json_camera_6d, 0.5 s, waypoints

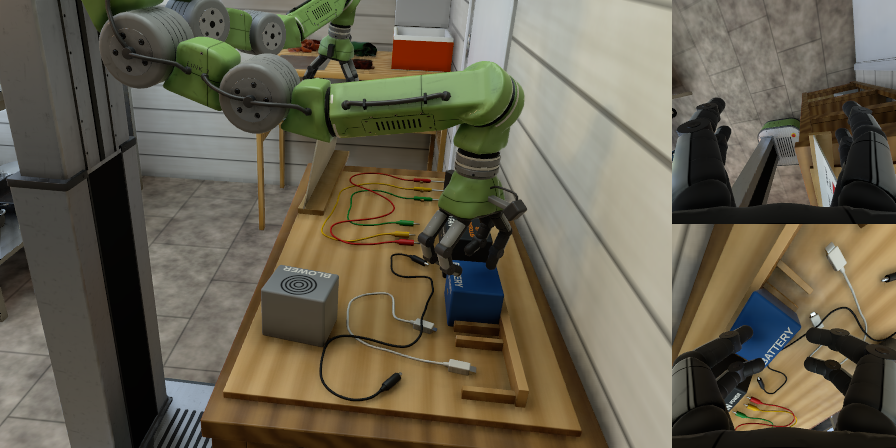R 190 62 856, -3 90 44, -84 21 -49, 55, tips 18 -41 143, 18 30 132, -18 30 132, -18 -30 132. L -15 -384 1614, -15 81 57, 91 34 -25, 126, tips 18 74 147, 18 -74 147, -18 -74 147, -18 74 147. Base. Camera 535, 3 -90 -44
{"right": {"position": [0.190, 0.062, 0.856], "rotation": [0.535, 0.384, -0.753, -0.844, 0.214, -0.491], "gripper": 0.055, "thumb": [0.018, -0.041, 0.143], "index": [0.018, 0.030, 0.132], "middle": [-0.018, 0.030, 0.132], "ring": [-0.018, -0.030, 0.132]}, "left": {"position": [-0.015, -0.384, 1.614], "rotation": [0.396, -0.476, 0.785, 0.906, 0.341, -0.250], "gripper": 0.126, "thumb": [0.018, 0.074, 0.147], "index": [0.018, -0.074, 0.147], "middle": [-0.018, -0.074, 0.147], "ring": [-0.018, 0.074, 0.147]}, "base": [0.000, 0.000, 0.000]}

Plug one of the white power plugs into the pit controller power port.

{"right": {"position": [0.160, 0.063, 0.847], "rotation": [-0.203, 0.422, -0.884, -0.979, -0.119, 0.168], "gripper": 0.029, "thumb": [0.018, -0.024, 0.130], "index": [0.018, 0.019, 0.131], "middle": [-0.018, 0.019, 0.131], "ring": [-0.018, -0.018, 0.131]}, "left": {"position": [-0.015, -0.384, 1.615], "rotation": [0.396, -0.477, 0.785, 0.906, 0.340, -0.250], "gripper": 0.126, "thumb": [0.018, 0.074, 0.147], "index": [0.018, -0.074, 0.147], "middle": [-0.018, -0.074, 0.147], "ring": [-0.018, 0.074, 0.147]}, "base": [0.000, 0.000, 0.000]}
